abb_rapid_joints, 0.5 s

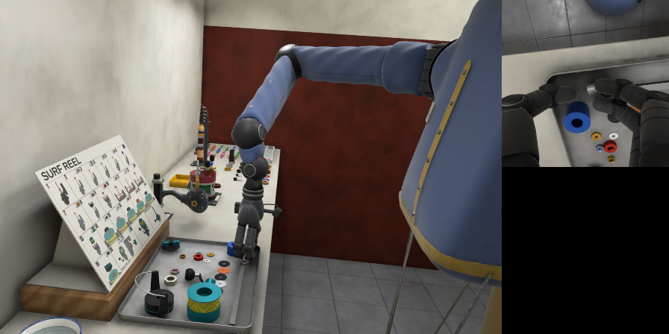R joints 93 45 -123 126 -62 -16 81, 539 -228 18, 0 1 -100, 8 100 1, 22, tips 0 -23 159, 15 22 160, -15 22 160. Torso joints 727. Base. Camera 376 808 578, 16 -95 -27, -98 -18 7
MoveAbsJ [92.6,44.9,-122.9,126.1,-62.3,-16.2,81.1], vmax, fine, tool0;
g_MoveTo 22.5;
Set_thumb [0.0,-23.4,158.8];
Set_index [15.2,21.6,160.1];
Set_middle [-15.2,21.6,160.1];
Set_torso [726.9];
Set_base [0.0,0.0,0.0];

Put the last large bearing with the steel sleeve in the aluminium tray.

MoveAbsJ [94.5,45.3,-121.9,127.6,-64.1,-14.5,82.6], vmax, fine, tool0;
Set_thumb [0.0,-23.7,158.9];
Set_index [15.2,21.1,160.4];
Set_middle [-15.2,21.9,160.1];
